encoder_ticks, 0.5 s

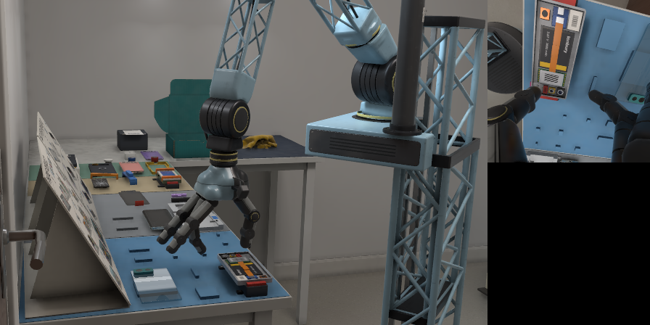R joints -66 40 8 120 -16 21 30, 223 530 872, 1 0 -100, 54 84 0, 83, tips 0 -60 176, 30 125 157, 0 46 178, -30 125 157. Torso joints 573. Base. Camera -504 1652 1336, 50 -84 -21, -85 -52 3
1294,2509,2140,3410,1867,2284,2388,83,0,-60,176,30,125,157,0,46,178,-30,125,157,573,0,0,2048

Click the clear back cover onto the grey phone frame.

1394,2548,2263,3350,1693,2347,2028,62,0,-46,176,30,124,157,0,39,178,-30,124,158,573,0,0,2048
